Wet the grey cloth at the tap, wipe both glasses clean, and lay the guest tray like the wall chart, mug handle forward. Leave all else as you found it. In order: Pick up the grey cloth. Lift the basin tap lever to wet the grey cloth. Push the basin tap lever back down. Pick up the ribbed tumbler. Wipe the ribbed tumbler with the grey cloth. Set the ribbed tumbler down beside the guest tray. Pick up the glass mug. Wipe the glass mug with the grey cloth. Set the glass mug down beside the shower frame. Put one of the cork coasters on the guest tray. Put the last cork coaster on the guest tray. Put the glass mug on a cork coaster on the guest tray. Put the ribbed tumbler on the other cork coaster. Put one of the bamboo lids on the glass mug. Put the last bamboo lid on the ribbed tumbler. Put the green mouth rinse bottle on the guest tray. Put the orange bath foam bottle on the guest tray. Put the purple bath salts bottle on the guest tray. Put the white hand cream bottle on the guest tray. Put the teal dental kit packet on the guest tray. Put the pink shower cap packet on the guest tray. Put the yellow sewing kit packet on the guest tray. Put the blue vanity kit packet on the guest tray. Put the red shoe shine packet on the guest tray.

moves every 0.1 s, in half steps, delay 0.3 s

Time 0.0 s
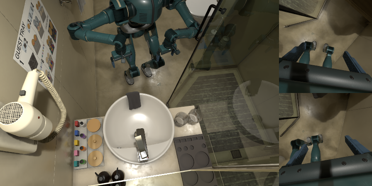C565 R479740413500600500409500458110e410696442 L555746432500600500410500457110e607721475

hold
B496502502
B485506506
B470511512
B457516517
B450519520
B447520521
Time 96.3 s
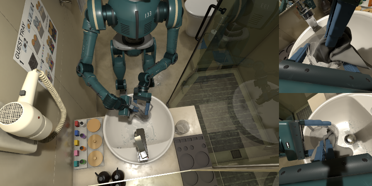C565 R503740331563577507491516402005e425717385 L509749328489550414428556541088e564740429

R476464506
R493490502500498500500
hold
hold
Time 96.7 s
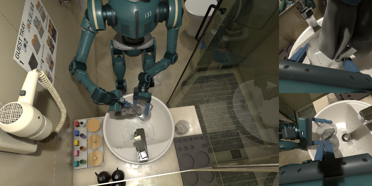C565 R493725332564577506498510400005e416712385 L509749329490550414428556541088e564741429

hold
hold
hold
hold
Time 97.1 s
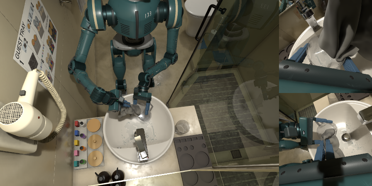C565 R493725332564577506498510400005e415711384 L509749328490550414428556541088e564741429

hold
R481484494
R467470490 L502500501502498501500
R475476492 L507502504509492505500
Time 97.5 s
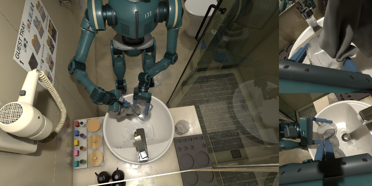C565 R493725332564577506498510400005e415711384 L509749328490550414428556541088e564741429

R491492498 L515506507516484512500
L520508507521478516500
L520510507522478517500
L520508507522478517500
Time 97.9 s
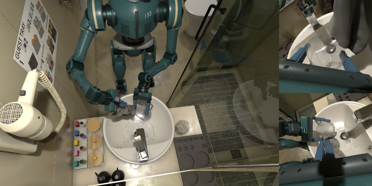C565 R488721331564577506498510400005e413709384 L510749329492553416425552541088e563741429

L522508508522476517500
R500500500 L522508508524476518500
L519508509524478518500
L519508509522478517500
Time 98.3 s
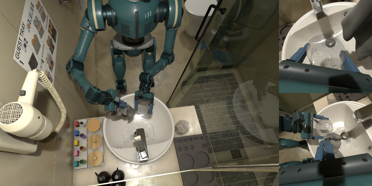C565 R488721331564577506498510400005e413709384 L515751330497566425413535534088e558741428

L519508509522478517500
L518508510524476518500
L518508510525476517500
L518506510522480514500
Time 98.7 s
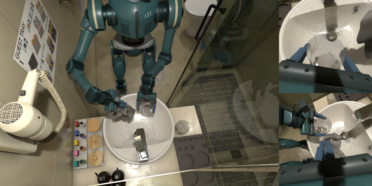C565 R488721331564577506498510400005e413709384 L519754332500578438404518523088e553740427

L515504507518482513500
L509502505511488509500
hold
hold
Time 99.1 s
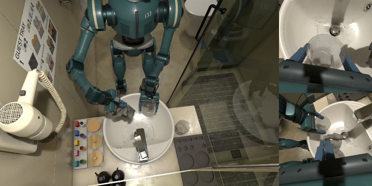C565 R488721331564577506498510400005e413709384 L523755334499588452400503508088e548739424

hold
hold
hold
hold
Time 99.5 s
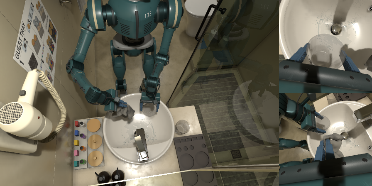C565 R488721331564577506498510400005e413709384 L524756335498589454400500504088e547738424

hold
hold
hold
hold
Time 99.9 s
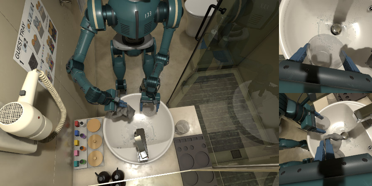C565 R488721331564577506498510400005e413709384 L524756335498589454400500505088e547738424

hold
hold
hold
hold
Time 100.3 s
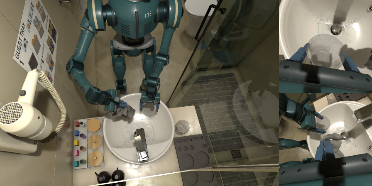C565 R488721331564577506498510400005e413709384 L524756335498589454400500505088e547738424

hold
L500498500502500501500
hold
hold
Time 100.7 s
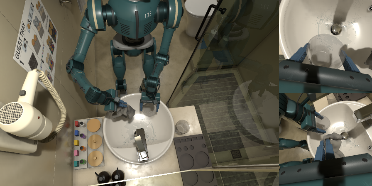C565 R488721331564577506498510400005e413709384 L524756335498589454400500505088e547738424

hold
hold
hold
hold
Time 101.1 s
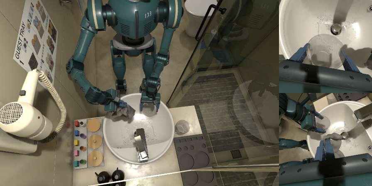C565 R488721331564577506498510400005e413709384 L524756334498589455400500504088e547738423

hold
hold
hold
hold
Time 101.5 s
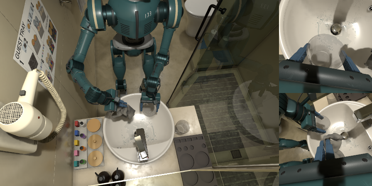C565 R488721331564577506498510400005e413709384 L524756334498589455400500504088e547738423

hold
hold
hold
hold
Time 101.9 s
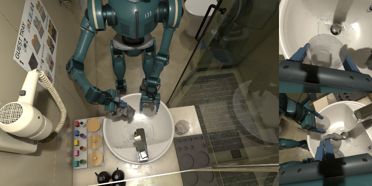C565 R488721331564577506498510400005e413709384 L524756334498589455400500505088e547738423

hold
hold
hold
hold
